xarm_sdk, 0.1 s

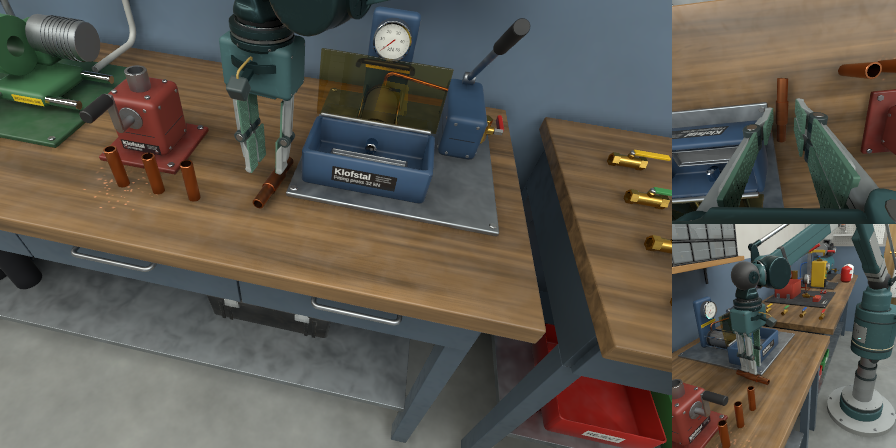R 1006 400 79, 0 1 -100, 79 62 1, 37. Camera 471 652 528, 54 -43 -72, -55 -83 7
arm.set_servo_cartesian([1005.8, 399.7, 79.0, 179.6, -0.4, 128.0])
arm.set_gripper_position(192)

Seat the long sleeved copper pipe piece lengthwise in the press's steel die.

arm.set_servo_cartesian([1008.5, 394.1, 77.6, 179.7, 0.0, 127.7])
